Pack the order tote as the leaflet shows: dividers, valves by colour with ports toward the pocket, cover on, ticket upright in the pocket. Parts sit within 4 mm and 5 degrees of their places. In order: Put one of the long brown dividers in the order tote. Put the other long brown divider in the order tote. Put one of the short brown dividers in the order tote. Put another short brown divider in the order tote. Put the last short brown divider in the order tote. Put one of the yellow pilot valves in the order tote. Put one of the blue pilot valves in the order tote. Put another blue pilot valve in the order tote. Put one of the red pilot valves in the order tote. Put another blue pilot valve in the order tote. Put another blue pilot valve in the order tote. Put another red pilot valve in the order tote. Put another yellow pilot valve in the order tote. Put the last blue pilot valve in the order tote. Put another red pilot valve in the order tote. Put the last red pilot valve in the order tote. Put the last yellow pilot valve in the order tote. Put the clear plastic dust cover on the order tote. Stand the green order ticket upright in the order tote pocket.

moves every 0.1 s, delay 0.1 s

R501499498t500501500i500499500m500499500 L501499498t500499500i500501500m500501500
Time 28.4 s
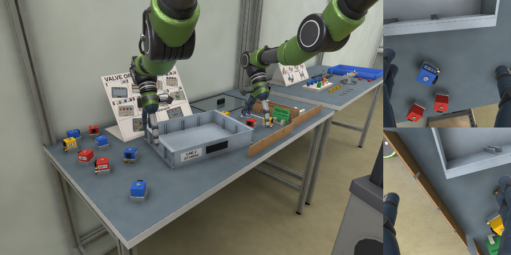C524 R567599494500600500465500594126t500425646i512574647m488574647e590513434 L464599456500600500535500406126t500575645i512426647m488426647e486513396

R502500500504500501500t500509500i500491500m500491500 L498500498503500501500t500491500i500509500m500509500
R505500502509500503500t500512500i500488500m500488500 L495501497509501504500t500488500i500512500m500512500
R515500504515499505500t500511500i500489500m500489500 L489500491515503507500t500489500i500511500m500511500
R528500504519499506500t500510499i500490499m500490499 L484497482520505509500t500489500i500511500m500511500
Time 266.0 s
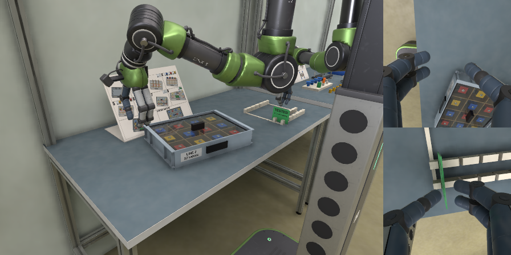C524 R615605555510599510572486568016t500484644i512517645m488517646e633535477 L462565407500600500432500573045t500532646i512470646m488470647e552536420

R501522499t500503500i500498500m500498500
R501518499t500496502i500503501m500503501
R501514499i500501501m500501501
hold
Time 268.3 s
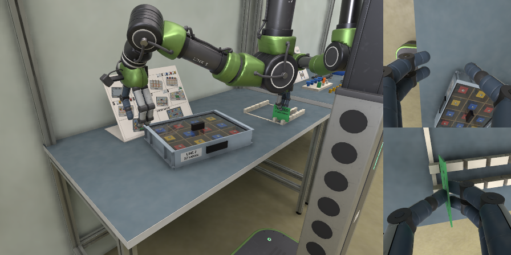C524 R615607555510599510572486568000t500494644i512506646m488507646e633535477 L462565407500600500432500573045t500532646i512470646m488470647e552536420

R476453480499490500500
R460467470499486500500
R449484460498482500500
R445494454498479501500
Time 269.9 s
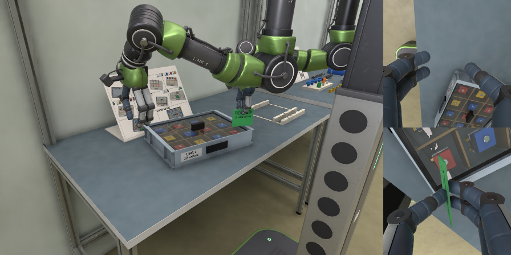C524 R548593491497599513476487596000t500494644i512506646m488506646e632536494 L462565407500600500432500573045t500532646i512470646m488470647e552536420

R448498447500479501500
R450498450500481501500
R457498457500485501500
R467498466500489501500
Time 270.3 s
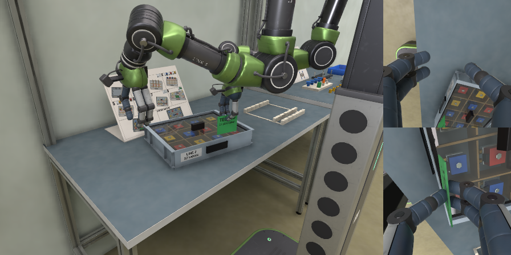C524 R530592474494599513455486588000t500494644i512506646m488506646e612534492 L462565407500600500432500573045t500532646i512470646m488470647e552536420

R479498477500493501500i500479488
R490498488
hold
R500499499499500500500
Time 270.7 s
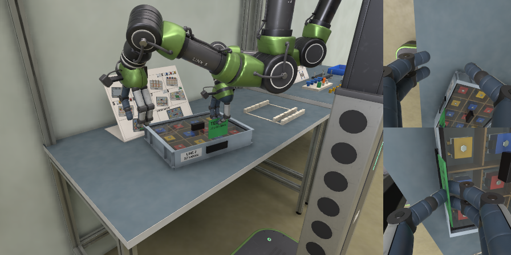C524 R525592469493599513450485585000t500494644i512506646m488507646e605533490 L462565407500600500432500573045t500532646i512470646m488470647e552536420

hold
hold
R500503498503501498500
R499506496506502496500
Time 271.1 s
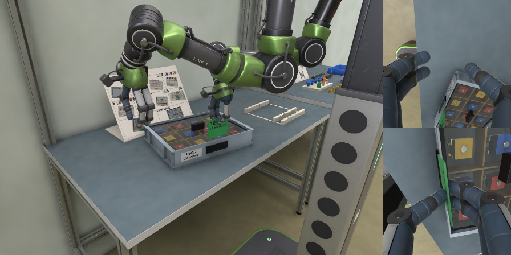C524 R524592468493599513450486585000t500494644i512506646m488507646e604532490 L462565407500600500432500573045t500532646i512470646m488470647e552536420

R499510496
R500512498503501498500
R501513499
R501514500
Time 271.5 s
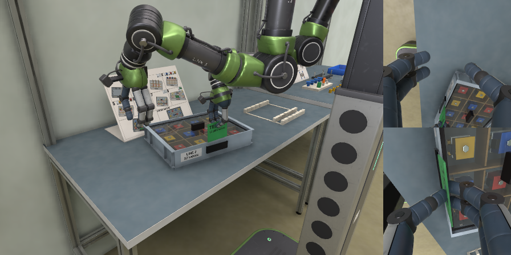C524 R524596467497598518451483585000t500494644i512506646m488507646e601531489 L462565407500600500432500573045t500532646i512470646m488470647e552536420

R501511500
R500507500
R500505500
R501506500499500501500
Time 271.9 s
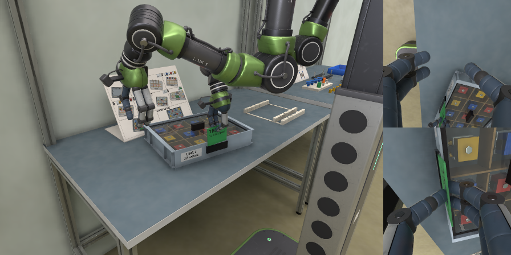C524 R523600467497598518451483585000t500494644i512506646m488507646e601531489 L462565407500600500432500573045t500532646i512470646m488470647e552536420

R503509502498500504500
R505512503497500506500
R506513503497500506500
R504512502
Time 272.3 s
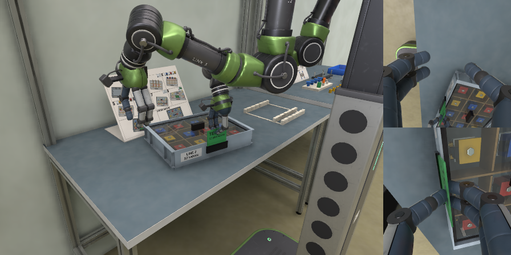C524 R524603468492599515452483586000t500494644i512506646m488507646e604532490 L462565407500600500432500573045t500532646i512470646m488470647e552536420

R502510500
R501507500
hold
R501501500t500521488m500480490
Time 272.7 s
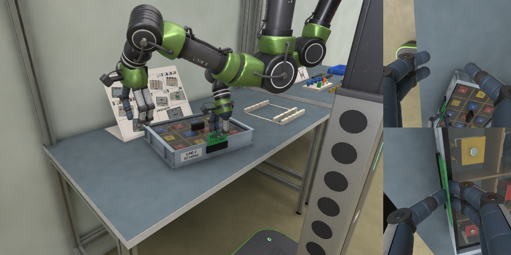C524 R524606468491599514452483586000t500494644i512506646m488507646e604532490 L462565407500600500432500573045t500532646i512470646m488470647e552536420

hold
hold
Rt500511495i500489495m500490496
R502499500t500501500i500499500m500500501
Rt500499500i500501500m500501500
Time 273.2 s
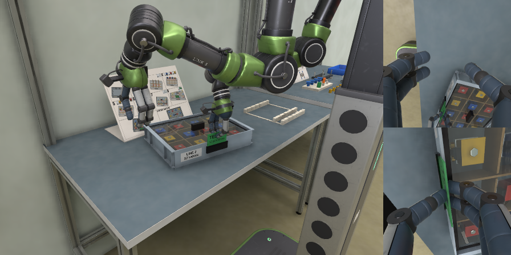C524 R524606468491599514452483586000t500493644i512506646m488507646e605532490 L462565407500600500432500573045t500532646i512470646m488470647e552536420

R502497500t500498500i500503500m500503500
R502489500t500497499i500503499m500503499
R504477501t500491500i500509500m500509500
R511463502t500490501i500509500
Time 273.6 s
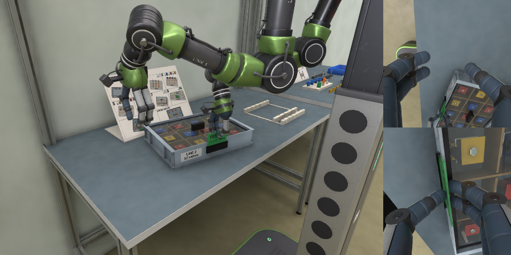C524 R524604468491599514452483586002t500490644i512509646m488510646e606533490 L462565407500600500432500573045t500532646i512470646m488470647e552536420

R518455504t500493501
R521459505
R519470505t500499500
R513484503m500501500
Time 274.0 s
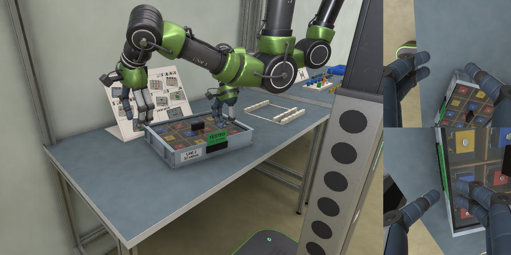C524 R530591469490599514452483586018t500482645i512518646m488517647e612534491 L462565407500600500432500573045t500532646i512470646m488470647e552536420

hold
hold
R501499500
Rt500499501
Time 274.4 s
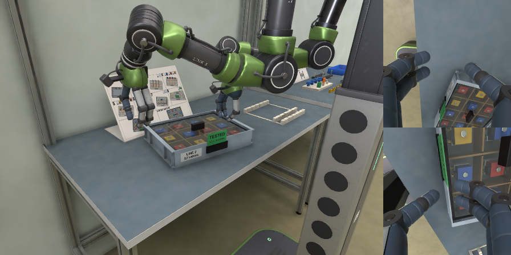C524 R532588470491599514452483586019t500481645i512518646m488518647e613535492 L462565407500600500432500573045t500532646i512470646m488470647e552536419

hold
hold
hold
hold
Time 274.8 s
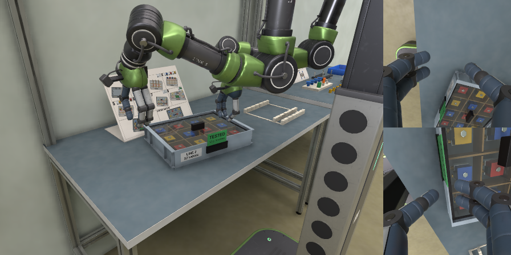C524 R532588470491599514452483586020t500480646i512518646m488518647e613535492 L462565407500600500432500573045t500532646i512470646m488470647e552536420

hold
hold
R502499500
hold
